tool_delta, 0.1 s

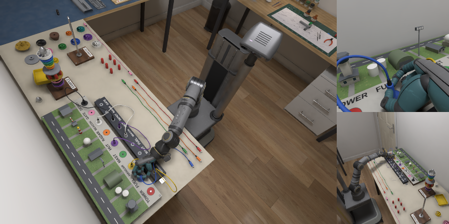R 1 944 246, -7 61 -79, -100 -1 9, 2, tips 16 29 90, 17 48 92, 5 38 53. Base. Camera 987, 11 84 53, 99 -13 0

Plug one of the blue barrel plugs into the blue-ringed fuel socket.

R498499502500500500498t500510495i500491495m500500501 B500500500
